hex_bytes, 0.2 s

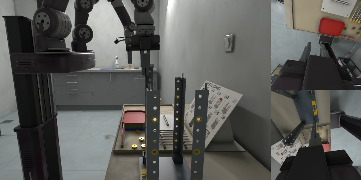R 34 64 634, 1 100 0, -100 1 1, 2. L -37 57 1231, 0 100 0, 0 0 -100, 34. Base. Camera 444, 0 20 98, 100 1 0

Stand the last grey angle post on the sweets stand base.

7FD801839800800800FF7800800800800800800A2B800800800
